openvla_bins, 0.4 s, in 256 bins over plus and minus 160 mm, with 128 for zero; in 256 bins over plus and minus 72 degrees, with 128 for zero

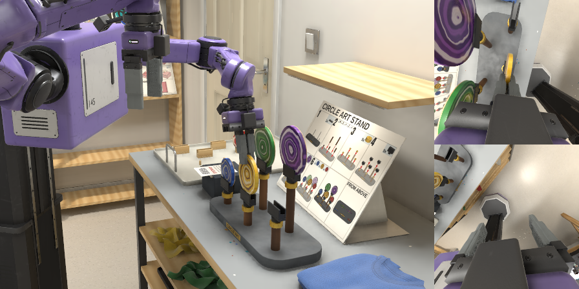R -134 -91 1069, 0 95 30, -23 29 -93, 94. L 74 36 1422, 11 99 5, -93 12 -35, 9. Base. Camera 665, 0 -95 -30

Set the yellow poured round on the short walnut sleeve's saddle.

128 128 128 128 128 128 255 128 138 131 128 128 128 0 128 128 128
